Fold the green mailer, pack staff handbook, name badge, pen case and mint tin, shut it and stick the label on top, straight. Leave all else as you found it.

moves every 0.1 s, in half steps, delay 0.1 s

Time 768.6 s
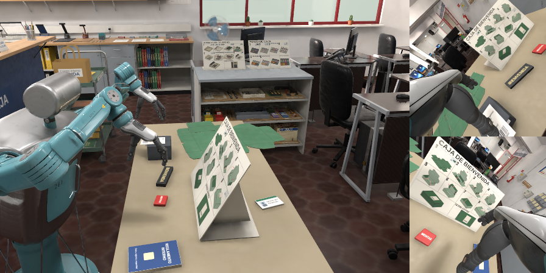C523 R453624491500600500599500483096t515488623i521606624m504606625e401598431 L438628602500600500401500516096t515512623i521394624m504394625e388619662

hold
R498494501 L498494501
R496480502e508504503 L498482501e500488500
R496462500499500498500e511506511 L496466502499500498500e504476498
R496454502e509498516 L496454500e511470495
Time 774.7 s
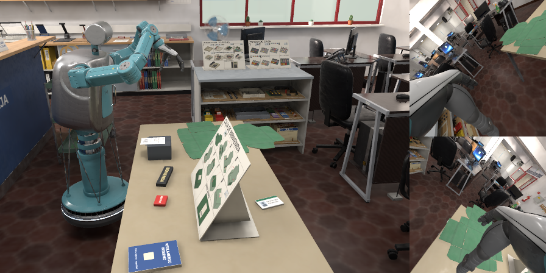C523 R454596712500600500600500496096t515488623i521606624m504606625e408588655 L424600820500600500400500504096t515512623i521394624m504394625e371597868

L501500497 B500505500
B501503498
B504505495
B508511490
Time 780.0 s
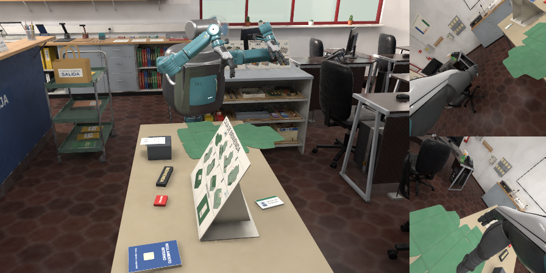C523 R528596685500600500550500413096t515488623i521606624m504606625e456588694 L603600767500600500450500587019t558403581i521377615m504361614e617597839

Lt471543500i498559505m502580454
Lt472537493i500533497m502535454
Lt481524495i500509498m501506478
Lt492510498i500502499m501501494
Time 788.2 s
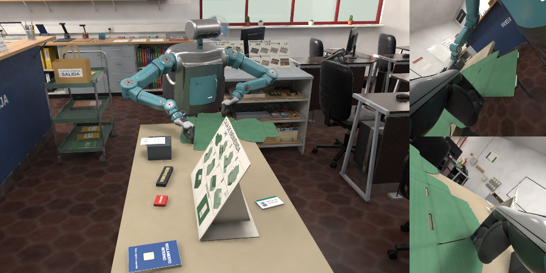C523 R482678648521595475560467427000t521544580i517546624m506544575e394623709 L530679750480596481569527566000t521456581i517453624m506456575e610633821

R456502529500484500500i499503501 L540500487500484500500
R449502534500482500500 L547500478500482500500i500502500
R448502535500480500500 L548500469500480500500i500499500
R448502537500478500500i500499499 L548500465500480500500e504490500
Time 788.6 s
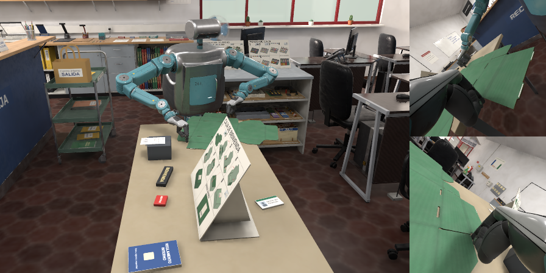C523 R473678655523594477568467434000t521544580i517550625m506544575e386617714 L538679746482596479561528574000t521456581i518454624m506456575e611631826

R450502541500478500500i500498499 L546498461499480498500
R458502539503480501500i500498499 L542496461499484498500i499497501
R467502535503484501500 L531496465500486500500i499496502
R472502531500486500500 L525496468500488500500
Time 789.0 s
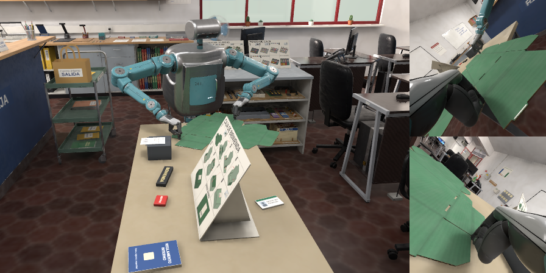C523 R464678663526595481577468445000t521544580i517547624m506544575e379609719 L548679739485596477551527581000t521456581i517453624m506456575e612630825

R476502530500486500500 L523496471500490500500i500498501
R482502525500488500500 L521496474497492499500i499497501
R489502520502490499500 L521500474497494499500i499495502
R490502517503492501500i499503500e493492509 L513504479500494500500i499495501e498500490
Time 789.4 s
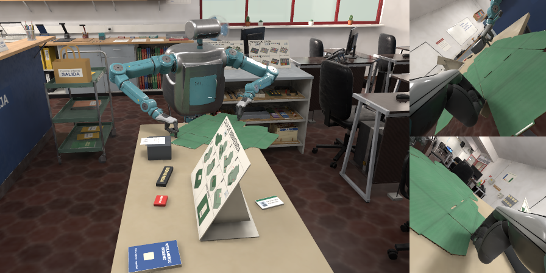C523 R459678668528594482581467451000t521544580i517546624m506544575e376605723 L552678733487596476546528585000t521456581i518454624m506456575e612630823

R486502519503490501500i499504501e491498510 L510504483e500508489
R487504516502490499500i499503501e490502513 L511504480500494500500i499496501e502514488
R483502527502486499500i499504501 L519502468499490498500i499495502
R474502546501480497500 L523502458499486498500
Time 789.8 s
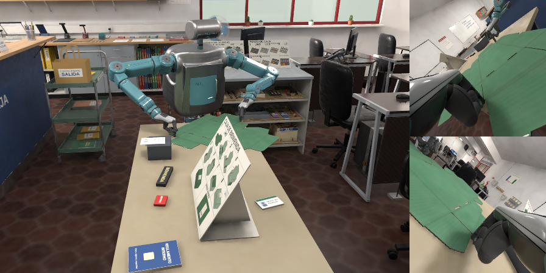C523 R457678672528595484583468455000t521544580i517548625m506544575e374603725 L555678729487596475542528586000t521456581i518454624m506456575e612630821

R473502559501476497500i499502500 L525502446500484500500i499494502
R479502559499476498500 L525504442500484500500
R481502558500478500500 L519504438500484500500
R484502559500478500500i499504501 L516502435501484497500
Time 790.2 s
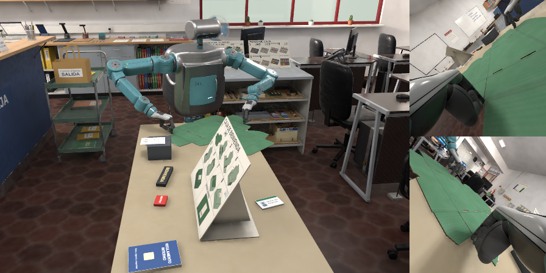C523 R452678684531594488589467468000t521544580i517547624m506544575e370602732 L559678718490596474533528590000t521456581i517452624m506456575e610633815

R488502559500476500500 L513502432501482497500
R491502562502476499500i499505501 L510502431500482500500i499496501
R495502561503478501500i499505501e489502526 L504504433498482501500
R499502559501478502500i499506501e490500524 L501502435499484498500
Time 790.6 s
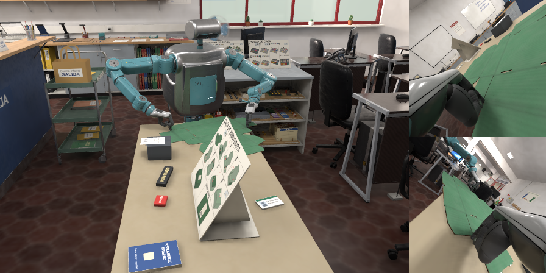C523 R449678696532594494593467483000t521544580i517548624m506544575e367600739 L562678704493596474521527594000t521456581i517451625m506456575e606636804

R504502557500478500500i499506501e495494513 L496502434499484498500
R506502556502480499500i499506501e499496507 L494502435500484500500
R508502549502482499500i499506501 L491502447500486500500
R507502538500484500500i499506501 L491502458499490498500
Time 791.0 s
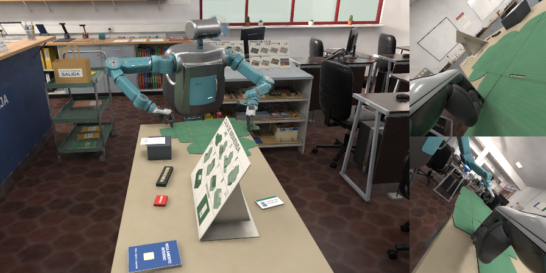C523 R450678708533594499594467496000t521544580i517549625m506544575e366600742 L561678690497596473510527596000t521456581i517452625m506456575e599639793

R506502524i499506501 L494502474499494498500
Ri499506501 L497502488498496501500
Ri499506501
hold
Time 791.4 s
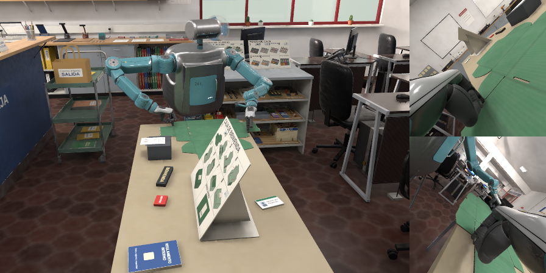C523 R451678713533594500594467502000t521544580i517549625m506544575e366600743 L560678686498596473506528596000t521456581i517452625m506456575e595639788

Ri499506501
R500490500 L502492499
R496458502i499507501 L505460496
R493428503i499506501 L508424494i500498500e518458486
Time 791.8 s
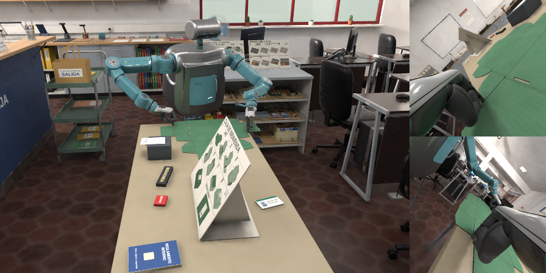C523 R451677713533594500594467502000t521544580i517550625m506544575e366599743 L560677686498596472506528596000t521456581i517451625m506456575e595639788

R493412505i500499500 L506408498i500501500
R499422503i500497499 L502422499
R500456500 L499456498
hold
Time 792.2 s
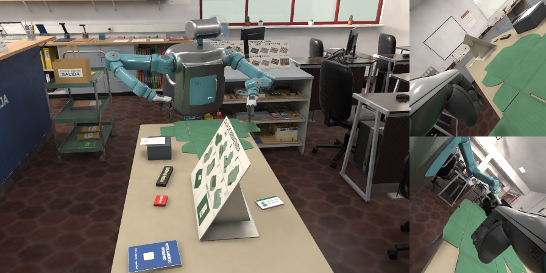C523 R450660713533595500595467502000t521544580i517549625m506544575e364593752 L561660685498596472506528596000t521456581i517452625m506456575e598631786

R501498497 L500498500
hold
R500500500
Lt499500503i499495501
Lt499503520i498479504
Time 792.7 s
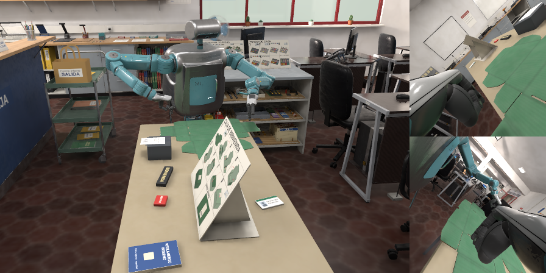C523 R450660713533594500594467501000t521544580i517548625m506544575e364593753 L561660685498596472506528596000t521456581i517452625m506456575e599631785

Lt496522539i497461503
Lt495545539i499453499
Lt496549523
Lt498535504i501479495
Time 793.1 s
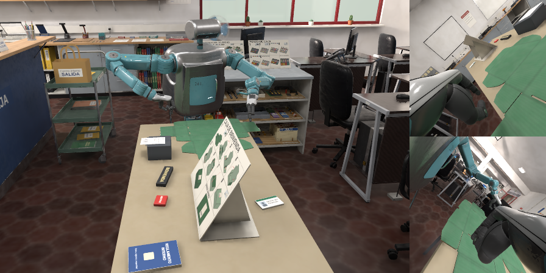C523 R450660713533594500594467501000t521544580i517548625m506544575e364593753 L561660685498596472506528596024t518475619i514415628m506456575e599631785

Lt499517497
Lt499508498
hold
hold
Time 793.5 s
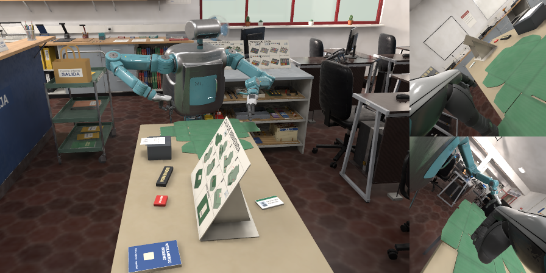C523 R450660713533594500594467501000t521544580i517548625m506544575e364593753 L561660685498596472506528596072t515512623i515394623m506456575e599631785

Rt500500510i499510503
Rt498490531i498529504
Rt495464542i498542502
Rt494447531i499546496
Rt497458514i500533495
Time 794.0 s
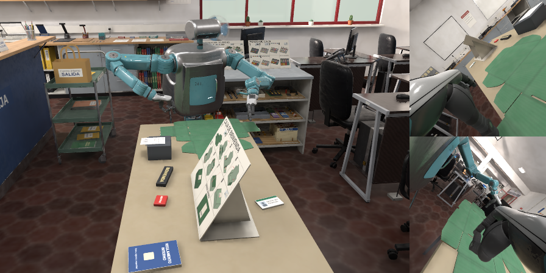C523 R450660713533594500594467501009t519534611i515573629m506544575e364593753 L561660685498596472506528596072t515512623i515394623m506456575e599631785

Rt499476500
Rt500490498
hold
hold
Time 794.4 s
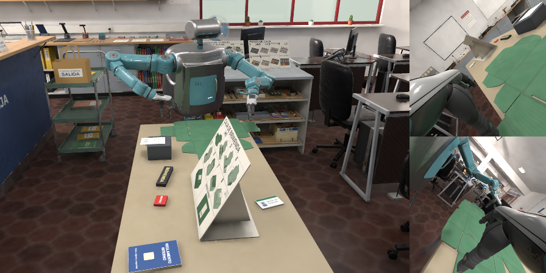C523 R450660713533594500594467501069t516491624i515605624m506544575e364593753 L561660685498596472506528596072t515512623i515394623m506456575e599631785

R518502490500500504500t500502500i500499500 L474506537498512501500t500495501i500504501
R538506482501502508500t500508501i500494501 L449512574496522502500t501488501i500514502
R548506480502504510500t500513501i500489501 L437518594496526502500t501485501i500518497
R547506478499504509500t500513499i500489500 L437518594496526502500t500487497i500515493e522516558
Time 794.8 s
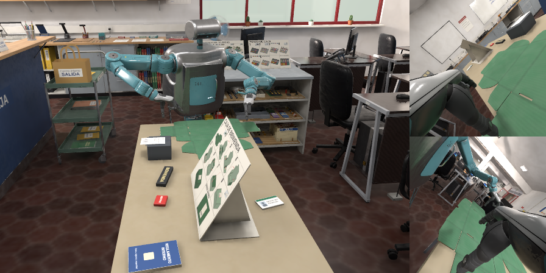C523 R453660711530595501595470501066t516491624i515601625m506544575e365593748 L556661692496596471514529595064t515507624i515400625m506456575e601633790

R545506479499504509500t500512493 L436518594496526502500t500488490i500512485e520512557
R546506481499504509500t500513486i500492490 L436516594494528502500t500488483i501510486e516512554
R546506481499504509500t500511484i500488482 L436518594497528503500t500491486i500504493
R547506478499504509500t500505491i501490484 L437518594496528502500i500503497
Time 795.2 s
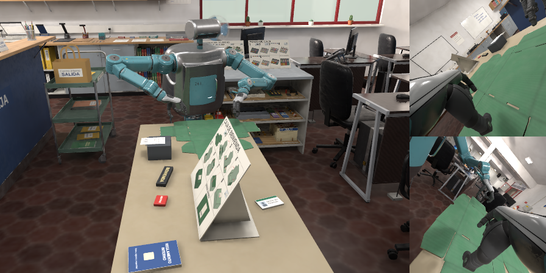C523 R463662707523597500597477498041t516509618i515587624m506544575e369595735 L543664712489594469531533589035t516489615i516421611m506456575e605636802

R546506476501504508500t500504495i500498493 L437518594496526502500t499499500
R545506479501504508500t499500500i500501500 L437520592496526502500t500493500i501508496m500500497
R545506479499504509500t500505499i500496500m500500498 L438534580497520503500t500497499i500501499m500500499
R545506479499506509500t500501499i500498498m500500499 L443544561499514503500t501492497i501505499m500500498
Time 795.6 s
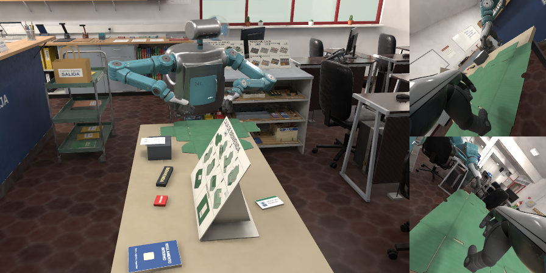C523 R473663702517598500598483496030t516516608i516579609m506544575e375602724 L529668732482593468547536581027t515483608i516425607m506456574e605640812

R545506479499506509500t500504499i500495499m500500499 L463534535t500502498i499496501m500500501
R545506479499504509500t501513496i502488495m500500497 L486514513500504500500t500503500
R545506477499504509500t500499499i500501499m500500501
R545508479499504509500 L502500499m500500501
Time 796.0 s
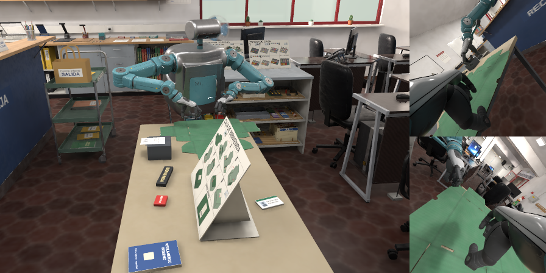C523 R482665698511599500599489492021t516521607i517572607m506544573e384609714 L521674740479593469552538577025t516480606i516425607m506456573e602646817

R545510479499504509500
R545514479499504509500
R542520480499504509500
R535526485499502509500
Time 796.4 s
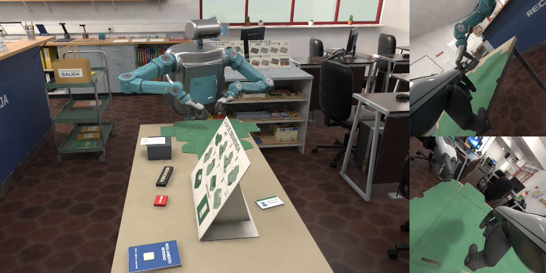C523 R491667693504600500599496489028t516518606i516576607m506544574e394615706 L521674740479593469552537577027t516482607i516423607m506456574e603645817

R522536491
R509546496
R502552499e505514502
R500552500e503512503
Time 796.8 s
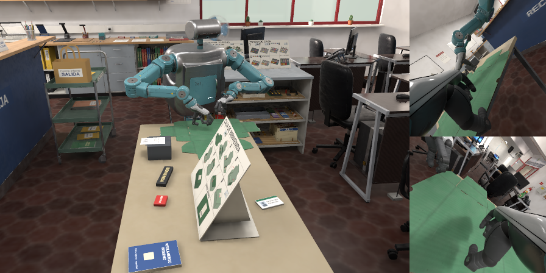C523 R496674691500600500599500489028t516517606i516577607m506544574e401620703 L521674740479593469552537577027t516482607i516423607m506456574e603645817

R500544500
R498534501
R498522501i500500501
hold
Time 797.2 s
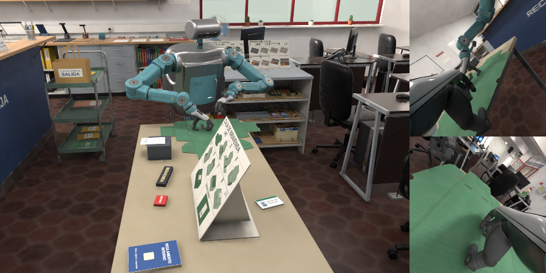C523 R496681691500600499599499488027t516518606i516577607m506544574e402622703 L521674740479593469552537577027t516482607i516423607m506456574e603645817

R498522501
hold
Rt501499501
Ri500500502
hold
L500500496
hold
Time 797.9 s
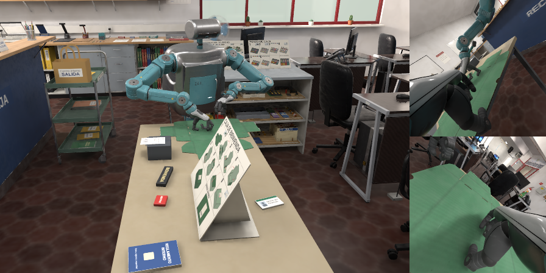C523 R496681691500600499599500488028t516517607i516576607m506544574e402622703 L521674740479593469552537577027t516482607i516423607m506456574e603645817

hold
L501502497
Rt500499500i499501502
hold
L501516497
L501544497
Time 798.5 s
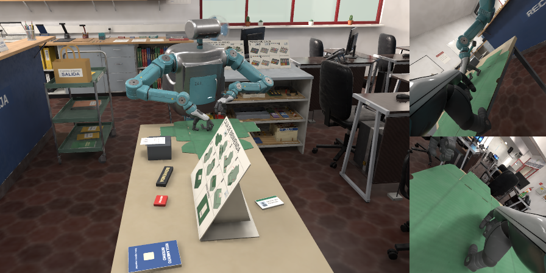C523 R496681691501600499599499489028t516517606i516576607m506544574e402622703 L521674740479593469552538577027t516482607i516423607m506456574e602645817

L501556491500498500500
Ri499502502 L501544478
L499524468e494504476
L500510465e498498470
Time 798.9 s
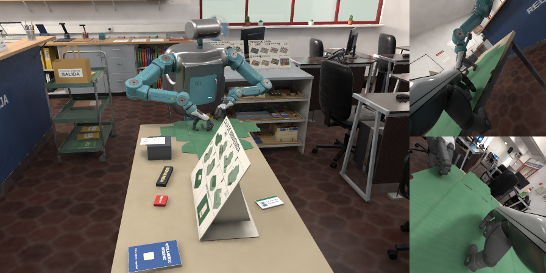C523 R496681691501600499599499489028t516517606i516576607m506544574e402622703 L521684737479593469551538577027t516482607i516423607m506456574e600649818

L502490473
L502464484i500500501
Ri499503502 L501444487
L503438481
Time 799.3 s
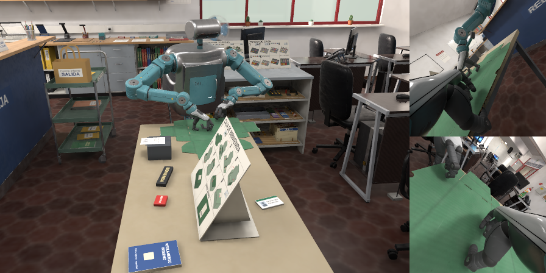C523 R496681691501600499599499489028t516517606i516576607m506544574e402622703 L521679733480593469551538577028t516483607i516423607m506456574e600647813

Rt501499501 L505440470502502499500
L504444459t499499498
L507454449506506498500
R496524502 L506468443510510494500t499498498
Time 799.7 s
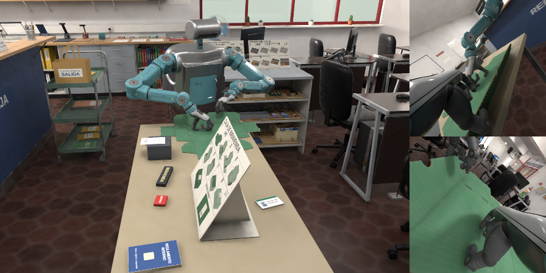C523 R497681691501600499599499488028t516517607i516576607m506544574e402622703 L522668727479593470552537577029t517484608i516424607m506456574e602642805

L506486437513512490500t499498498
L505506435513512490500
L507524439513512490500t498498498
L507542445514514487500
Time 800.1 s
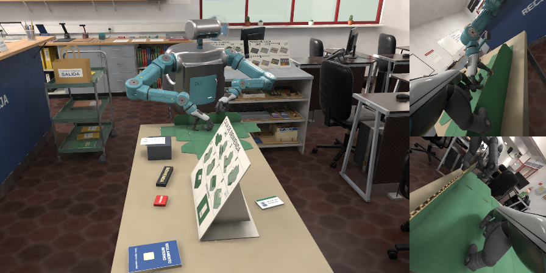C523 R497681690501600499599499488028t516517607i516576607m506544574e402622703 L523666715483596479561527575028t517483606i516424607m506456574e601633792

L504544459511512489500
L504528479
hold
Rt500498500 Lt499502500
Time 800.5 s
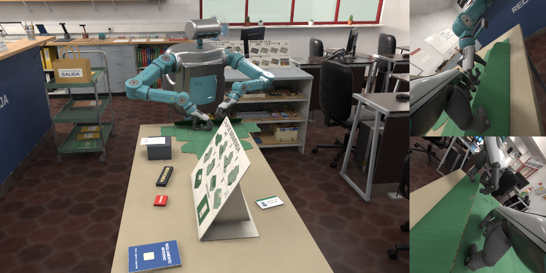C523 R497681690501600499599499488028t516518607i516577607m506544574e402622703 L524671709487598486567519572025t516481606i516424607m506456574e597630783

hold
L503510497t499503500
Ri499503503 L504514494502502499500
L507520491504504498500t499503500
L508522488t499503500
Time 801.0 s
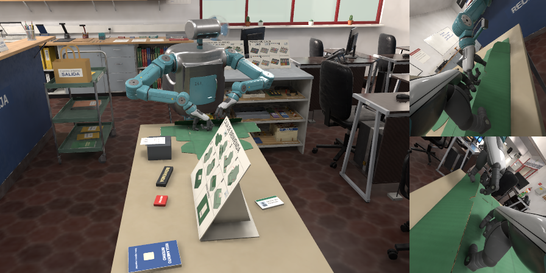C523 R497681690501600499599499488028t516518606i516576607m506544574e402622703 L524671708487598486567519571026t516482606i516424607m506456574e597629783

R496524502503500503500 L507524486502502499500
L506524489502502499500t498503500
Rt500498501
Lt496502500
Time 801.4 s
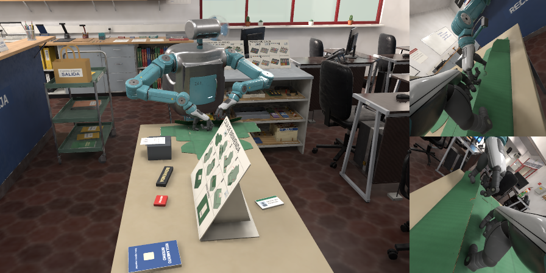C523 R497681690501600499599499488028t516517606i516576608m506544574e402622703 L524672707488598488569517571028t518483606i516424607m506456574e596629782

hold
Lt495502500
hold
Lt494502500
Ri499504502 Lt494501500
L508524494
hold
Lt494501500
Rt500497500
Lt494500499
L509510501496498502500t498495500i500505500e508500510
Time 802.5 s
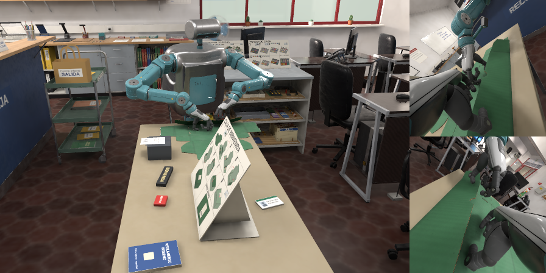C523 R497681691501600499599499488027t516518607i516577608m506544574e402622703 L524672707488599488569517571028t517484607i516424607m506456574e596629781

Rt501497500 L509488511493494505500t499495500
L505470526490492508500t500495500i501505500
L498464542489490511500i501505500
L496470552489490511500i500505500
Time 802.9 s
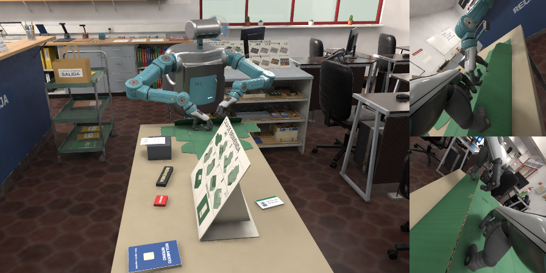C523 R497681690501600499599499488028t516517606i516576607m506544574e402622703 L524668710486598483565522573022t517480607i517429607m506456574e599628785

L496480558491490510500t500498500i501505500
L496480558492492508500t499503500i500505500
L495476556493494505500t499504500i500505500
L505478548493498505500i500505500
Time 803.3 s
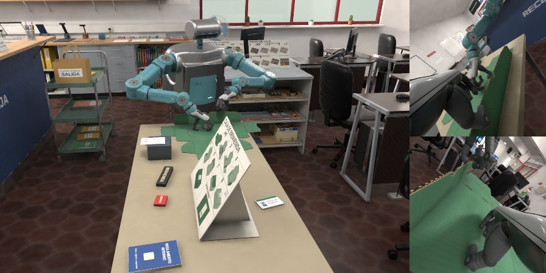C523 R497681690501600499599499488028t516517606i516576607m506544574e402622703 L523662722481595475558531575017t517478607i518434608m506456574e604632796

L527486534492506506500i501505500
L543494525490512506500i501505500
L549496523489514505500i501505500
Ri499505502 L548498521489514505500i500505500
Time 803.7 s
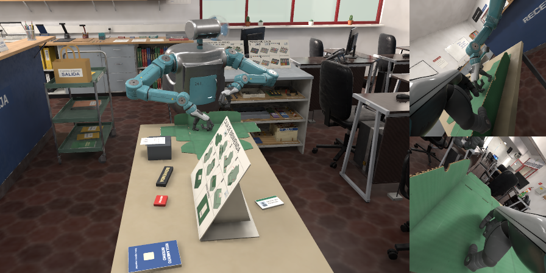C523 R497681690501600499599499488028t516517606i516576607m506544574e402622703 L528658730477592469559538571018t516481607i518440608m506456574e609630807

L550496520489514505500i500505500
L548500521490514506500i500505500
L548504521490512506500t500498499i500502499
L546512517489512505500t500498500i500502500
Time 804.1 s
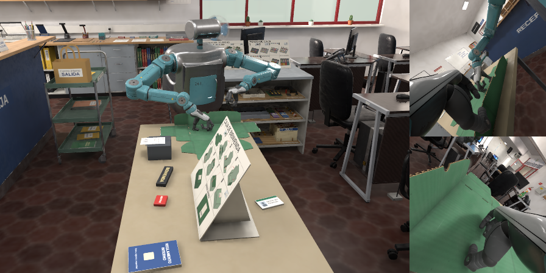C523 R497681690501600499599499488028t516517606i516576607m506544574e402622703 L537657735470589464564546561015t516481607i519446608m506456574e615621820

Rt500497501 L540524513489512505500t501495500i500502500
L533536512489512505500
L529544512487514505500t501495500
L525546509487514505500t501495500
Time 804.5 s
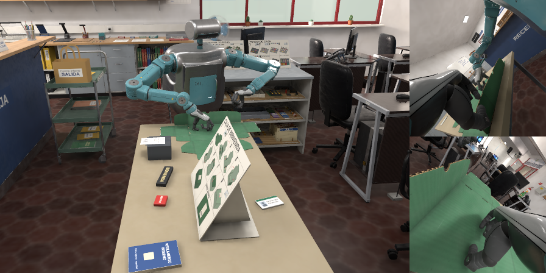C523 R497681690501600499599499488028t516517606i516576607m506544574e402622703 L546661738464584460567553552009t517477607i519448608m506456574e615621829

L523548508487514505500t500495500
R494524502 L518550501487514505500t500495500
L510550492487514505500t500495500
L503542486489512505500t500495500
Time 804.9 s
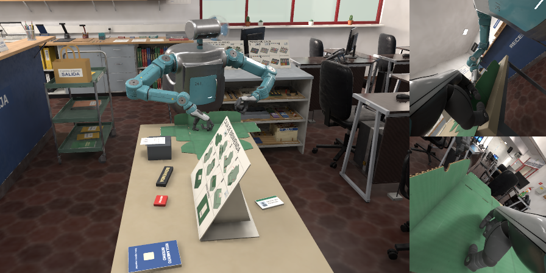C523 R497681691501600499599499488028t516517607i516577607m506544574e402622703 L550671740456578456569561540003t517471607i519448608m506456574e611632834

L500524489t500495500
Lt500495500
L501502497t500495500
Rt500496501 Lt500495500
